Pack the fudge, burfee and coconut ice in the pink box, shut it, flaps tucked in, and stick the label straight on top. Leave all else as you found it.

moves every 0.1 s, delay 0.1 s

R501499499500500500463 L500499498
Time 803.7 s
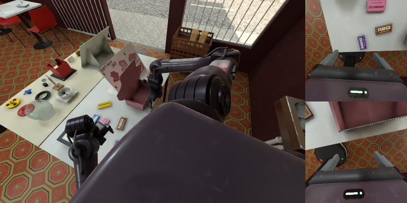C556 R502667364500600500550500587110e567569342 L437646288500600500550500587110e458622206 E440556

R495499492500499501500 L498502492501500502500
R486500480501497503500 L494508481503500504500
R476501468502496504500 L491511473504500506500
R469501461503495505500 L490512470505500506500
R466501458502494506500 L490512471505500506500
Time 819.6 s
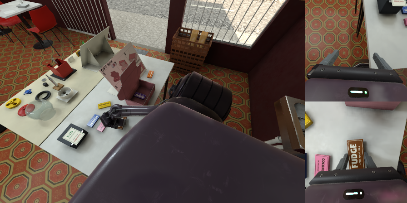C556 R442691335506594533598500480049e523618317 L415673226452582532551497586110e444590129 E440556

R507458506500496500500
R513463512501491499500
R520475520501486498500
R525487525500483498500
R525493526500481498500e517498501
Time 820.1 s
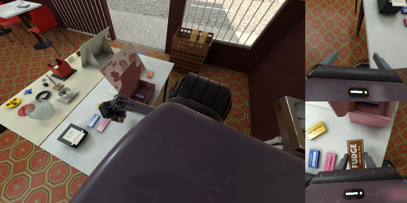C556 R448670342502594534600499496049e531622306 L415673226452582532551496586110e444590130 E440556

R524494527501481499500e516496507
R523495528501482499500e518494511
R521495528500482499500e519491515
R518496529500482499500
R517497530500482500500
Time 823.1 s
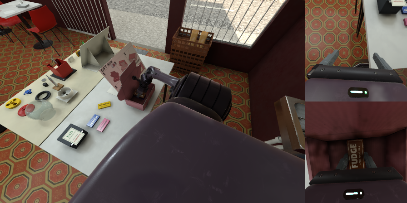C556 R470690398469594513539500592049e541601337 L415673226452582532551497586110e443590129 E440556

hold
R501500499
hold
hold
hold
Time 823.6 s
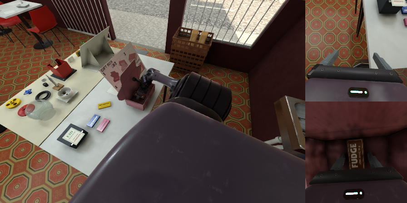C556 R470693398469594513539500592070e540602337 L415673226452582532551497586110e443590129 E440556

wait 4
R500498499
hold
hold
hold
R500486498
R500471498
R501461499
R500459496500501500503
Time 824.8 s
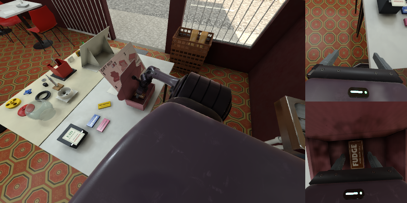C556 R470685398469594513539500592070e544599338 L415673226452582532551497586110e443590129 E440556

R495462485500504500500
R489469471500507500500
R484480460500510500500
R481490454499513501500
R478496452499515501500
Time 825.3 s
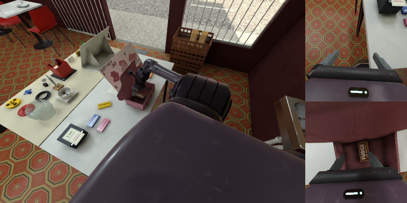C556 R466669387470594517548500588073e550599335 L415673226452582532551497586110e443590129 E440556

R476498453500516500500
R474499457500517500500
R473500461500518501500
R473502465500518500500
R473501470500518500500
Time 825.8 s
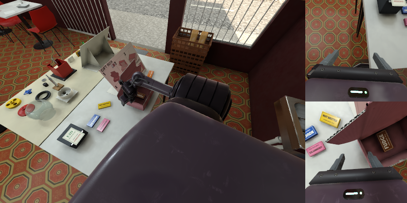C556 R451669362477594526575501566073e540612323 L415673226452582532551497586110e443590129 E440556

R473501474500519500500
R473501477500519500500
R473501479500518500500
R474501482500518500500
R474501484501518500500
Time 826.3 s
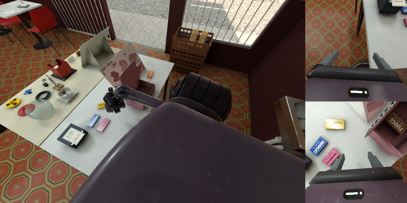C556 R437670350487594532592500538073e527618316 L415673226452582532551497586110e444590129 E440556

R474501485501518500500
R475501486500518501500
R476501486500518501500
R477501486500518500500
R478501487500518500500
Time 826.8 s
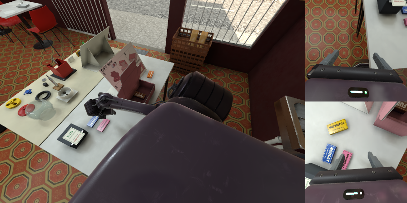C556 R421671341500594535600500500073e507617314 L415673226452582532551497586110e444590129 E440556

R479501487500518500500
R480501486500518500500
R481500486500518501500
R484500487500516501500
R491500492500510500500
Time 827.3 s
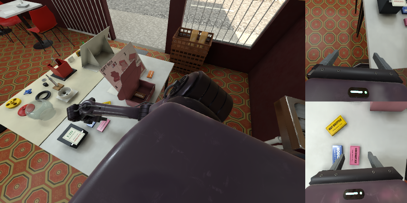C556 R410672334512594533594500466073e491613310 L416673226452582532551497586110e444590129 E440556

hold
hold
R502499500
hold
hold
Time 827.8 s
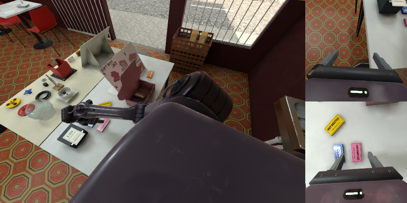C556 R408672332514594532592500460073e490613310 L416673226452582532551497586110e444590129 E440556

R501500501
hold
R502500501
hold
hold
hold
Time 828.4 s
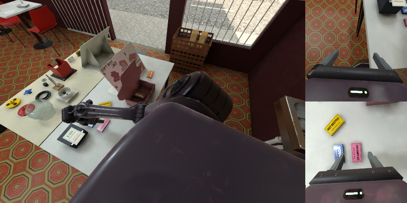C556 R408672332514594532592500461073e490613310 L416673226452582532551496586110e444590129 E440556

R501511501
R501524501499500501500
R501533501
R501536501
R501532500
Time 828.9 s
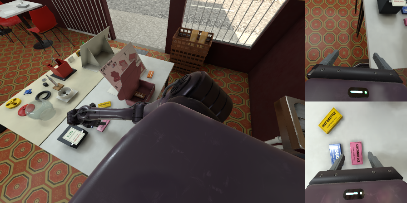C556 R408684332514594531592500461073e489612310 L415673226452582532551497586110e444590129 E440556

R501525500
R501520500
R502518500
R502510500
R501502500
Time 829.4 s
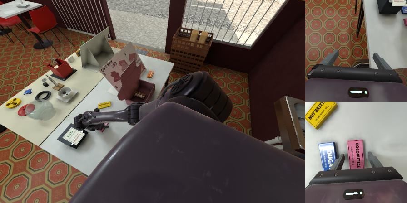C556 R408697333514594531592500461073e484609309 L416673226452582532551496586110e444590130 E440556

hold
R501499500500499501467
hold
R502499500500500500500
hold
hold
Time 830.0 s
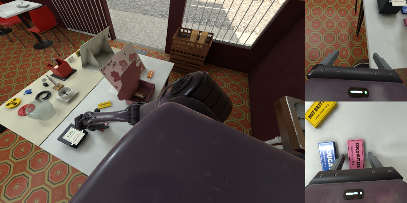C556 R408697332513594531592500461066e484610309 L416673226452582532551496586110e444590130 E440556

hold
hold
hold
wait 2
R501486501
R501473501
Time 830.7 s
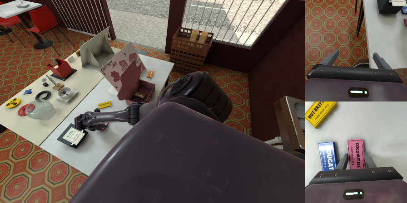C556 R408696332513594531592500461049e484610309 L416673226452582532551496586110e444589129 E440556

R502463501
R503459500
R508459502499497499500
R515464505499494499500
R527478509499489499500
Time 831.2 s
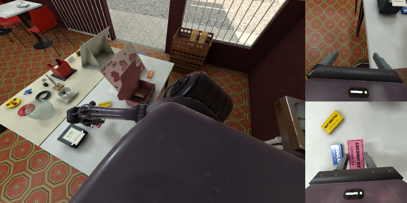C556 R410676333512594531593500464049e492613310 L416673226452582532551496586110e444590130 E440556

R538492513498484499500e535513501
R543499515498482499500e539512498
R544500515498482498500
R543500516498482498500
R542499517499482499500
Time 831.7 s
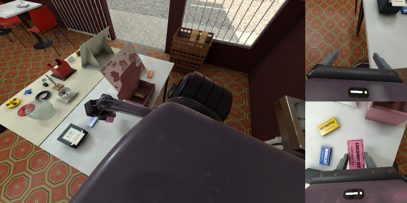C556 R432671341503595530600498498049e516621308 L415673226452582532551497586110e444589129 E440556

R540499519500482499500
R538498522500482499500
R536497524500482499500
R533497526500483499500
R530497528500483500500
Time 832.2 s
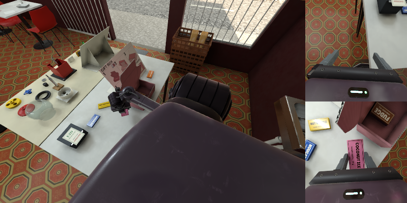C556 R452670354494595529595496532049e533621305 L415673226452582532551497586110e443590129 E440556

R527496530500482500500e514495508
R524496532500482500500e512493516
R522496533500482500500
R518497534500482501500
R515497535500483502500
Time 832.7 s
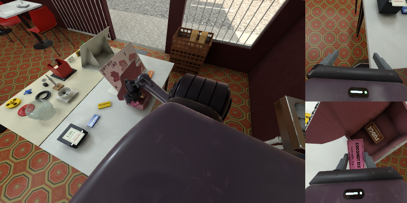C556 R465669371483595525578497563049e541617314 L415673226452582532551497586110e443590129 E440556

R513498536500483502500
R510498536501482502500
R508499536501482502500
R506501534500482502500
R505502531500483502500
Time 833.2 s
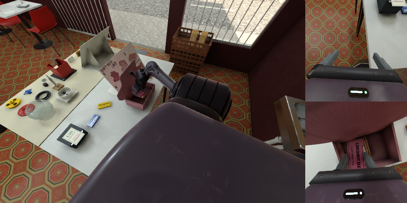C556 R469669389473595518555499584049e544610325 L415673226452582532551497586110e443590129 E440556

R504502526500485502500
R502500515500492501500
R501499503501498500500
R501499498
hold
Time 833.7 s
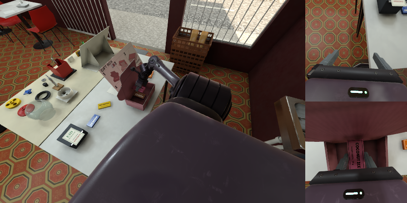C556 R471670399469594513540500592049e542605333 L415673226452582532551497586110e443589129 E440556

hold
hold
hold
R499499498
hold
R500499498500499500500
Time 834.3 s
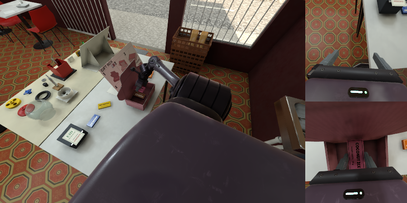C556 R470670398469594513540500592049e542605333 L415673226452582532551497586110e443590129 E440556

hold
hold
R501508499
R501519499
R500527498
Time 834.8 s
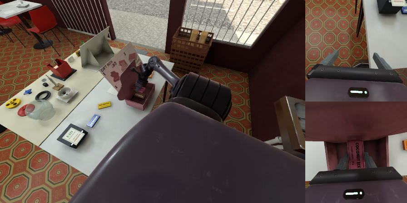C556 R470672398469594513539500592049e541605333 L415673226452582532551497586110e443590129 E440556

R500530499
R500526499
R500519499
R500514498
R501511499501500501521
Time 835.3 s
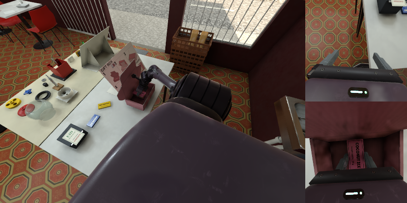C556 R470686398469594513539500592049e539607331 L415673226452582532551497586110e443590129 E440556

R501506499
R501501498500500500500
hold
hold
hold
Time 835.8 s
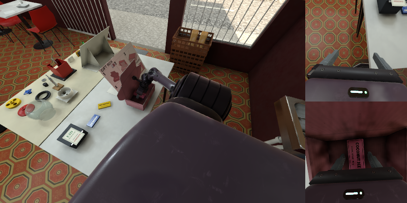C556 R470690398468594513539500592070e539607331 L415673226452582532551497586110e443590129 E440556

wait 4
R501498499
hold
hold
hold
R500488499
R500476499
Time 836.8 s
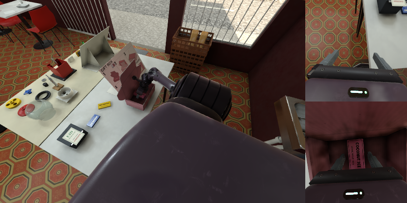C556 R470689398468594513539500592070e539607331 L415673226452582532551497586110e443590129 E440556

R501468500
R501464500
R500465499
R500471499
R500483499
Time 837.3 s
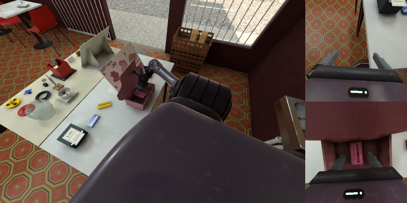C556 R470673398468594514539500592070e542605332 L415673226452582532551497586110e443590129 E440556

hold
hold
hold
hold
B500497500
B500491500
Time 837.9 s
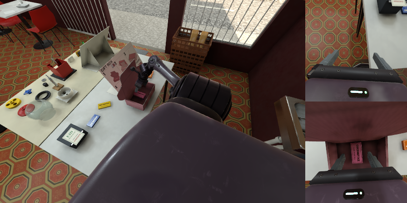C556 R470669398468594513539500592070e542604333 L415673226452582532551497586110e443590129 E440556

B499485499
L502499501 B499479499
B499473499
B499467499
B498462498
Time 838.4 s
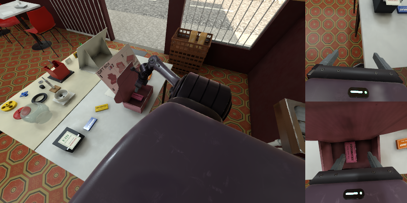C556 R470669398468594513539500592070e544604335 L415673226452582532551496586110e445589131 E440556

B498457498
B498453498
B498449497
B498446497
B497443497
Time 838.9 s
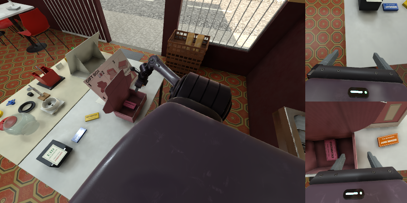C556 R470669398468594513539500592070e543604334 L415673226452582532551496586110e444589130 E440556

B497440498
B498438498
B498437497
B497437497
B497437497
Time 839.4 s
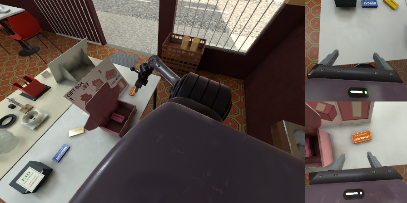C556 R470669398468594513539500592070e542604333 L415673226452582532551497586110e443589129 E440556

B497437497
B497438497
B498440497
B498442497
B498445497
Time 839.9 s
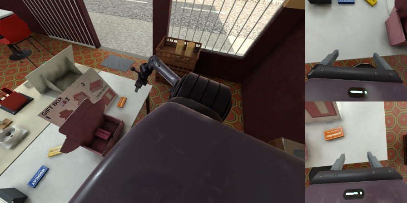C556 R470669398468594513539500592070e544604335 L415673226452582532551497586110e444589132 E440556

R500498498 B497449498
B498453498
B498458498
B498462498
B499467499
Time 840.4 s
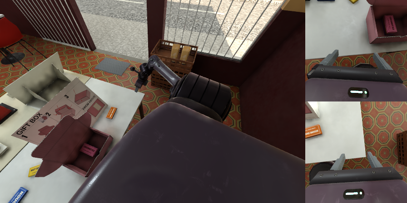C556 R470669398468594513539500592070e542604332 L415673226452582532551497586110e443589128 E440556

B499473499
B499479499
B499485499
B500491500
hold
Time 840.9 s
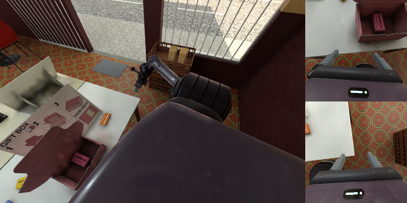C556 R470669398468594513539500592070e542604332 L415673226452582532551497586110e443589128 E440556

hold
hold
hold
hold
hold
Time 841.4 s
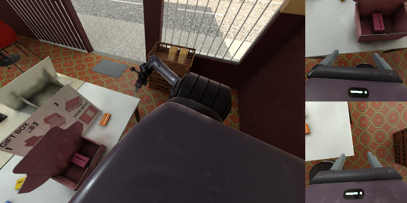C556 R470669398468594513539500592070e543604333 L415673226452582532551497586110e444589129 E440556

hold
hold
hold
E509500
E531499
E564499
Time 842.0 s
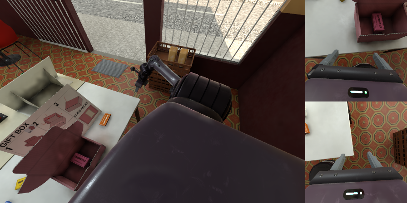C556 R473669399468594514541500591070e544604332 L415673228453582533553497585110e441590130 E441556

E596498
E622498
E636497
E638497
E626497
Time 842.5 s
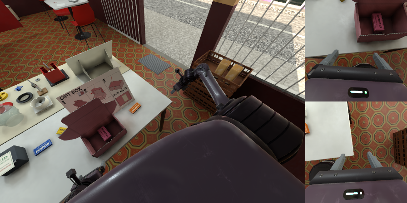C555 R566669386481594529584500554070e590604291 L424673274478582553590497542110e393590178 E474556

E602498
E567499
hold
hold
hold
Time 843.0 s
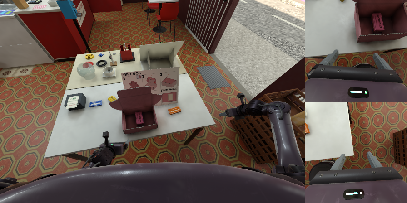C555 R624669342495594534599500513070e605605247 L448673302503582557600497500110e379590228 E499555

hold
hold
hold
R497499500500499500475 L499499501500501500460
R487496503501494499500 L495496508502506501460
R475494508502489498500 L490493516503512502460
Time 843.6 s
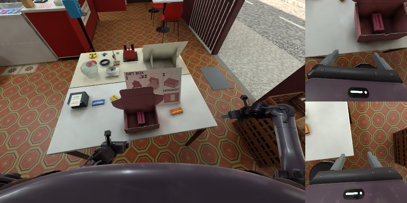C555 R624669341495594534599500514069e605605246 L448673303504582557600497497110e377588230 E500555

R465493511503485497500 L487492521503515503500
R460492512504483497500 L486491523503516503460
R460491512504482497500 L487490522503517503461
R461491512503482497500 L487490522504517504500
R461492512503482497500 L488491522504516504500
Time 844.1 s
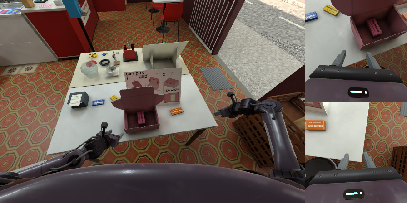C555 R607666347490592537591494540045e603606247 L443669314515579559596503471057e372578236 E500555

R460492512504482497500 L488491522504517503500
R460492512504482497500 L487490522504517503500
R460491512503482497500 L486491521504517503500
R461491512503482498500e490503518 L487491521504516503500
R461492512503482498500 L487491521503516503500
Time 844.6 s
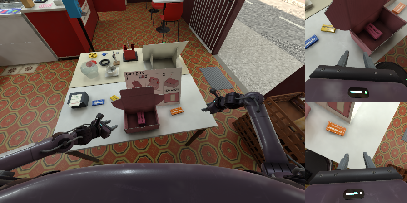C555 R583661355482591538570485570045e600607255 L435664327531576558579513441045e369569241 E500555

R461492512503482497500 L488490521503517503500
R461492511504482497500 L488490520504517504500
R461492511504482497500 L488491520504516504500
R461491511503482497500 L488491520504516503500
R461492511503482498500 L489491520504517503500
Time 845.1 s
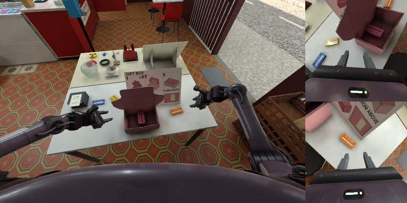C555 R561657361474590536540476588045e594607266 L428659339543574551556523420045e370570245 E500555

R462492511504482498500 L491492520504517503500
R462492511504482497500 L493492520504516503500
R461492511503482497500 L494491520504516503500
R462492511503482497500e479495526 L496491520503516503500
R463492511503483497500 L498492518503515503500
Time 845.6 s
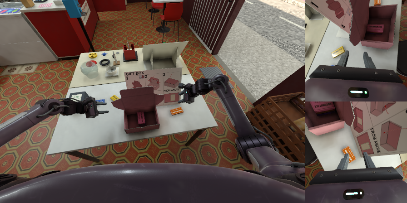C555 R540653368467589531506470595045e586605279 L423655351554573541527532409045e374577254 E500555

R466493509503485498500 L500495510502509502500
R473493507503487498500
R485495503502492499500 L501499498
hold
hold
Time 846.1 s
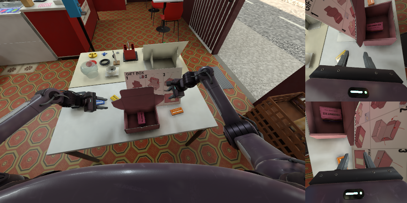C555 R526651372465590527484466593045e580602286 L423654355557574537516534407045e376578257 E500555

hold
R501500499
L501499499
R501500498
R502500498
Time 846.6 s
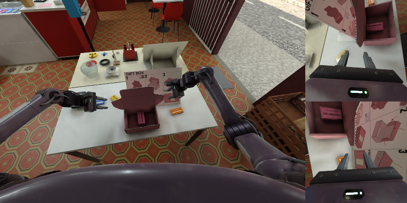C555 R526651372464589527484466593045e580602286 L423654355556574537516534407045e375578258 E500555

hold
hold
hold
R490499496 L511499500
R478499494 L523498501
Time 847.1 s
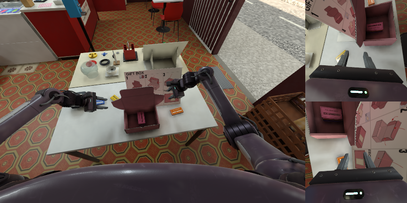C555 R524651372464589527484466593045e579603286 L425654355556574537516534407045e376578258 E500555

R472499492 L529499501
R474500490500500500471 L528499501501501501471
R483502488 L522501496
R493503486 L514503491500500500500
R500504485 L507505487
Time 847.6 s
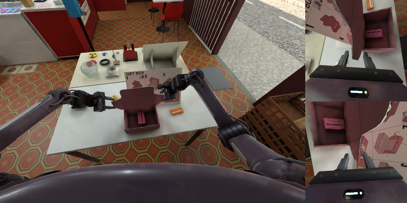C555 R513652366464589527484466593044e575605284 L437654354556574537515534407045e378582259 E500555

R503505485 L504504486
R503506486 L503505486
R503506487 L503505488
R502503491 L502503492
hold
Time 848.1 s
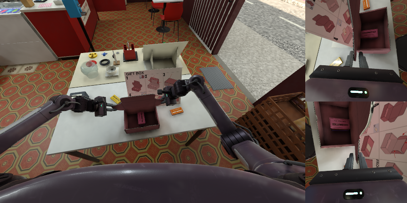C555 R514655360464589527484466593016e578608279 L438657349556574537515534407017e376581255 E500555

hold
R501500499500500501484 L501499498500500500483
hold
hold
L501499499
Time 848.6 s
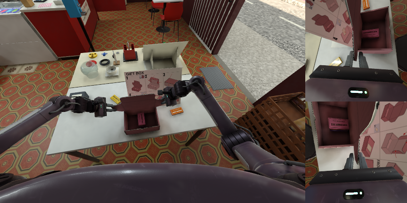C555 R514655360464589527484466593016e578608279 L438657348556574537516534407016e376581255 E500555

R501499499
hold
hold
hold
hold
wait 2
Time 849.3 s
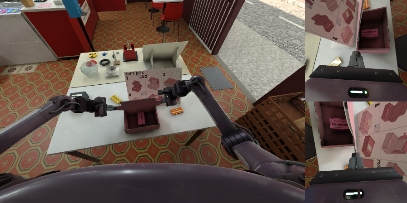C555 R514655360464589526484466593002e578608279 L438657348557574536515534407002e376581255 E500555

R501498499
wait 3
R501499496500508503500 L502500496501492498500
R501500493500515505500e499511483 L502501493502485495500
R501501491499518506500 L503503490502483494500
R501502491499518506500 L504502491501483494500
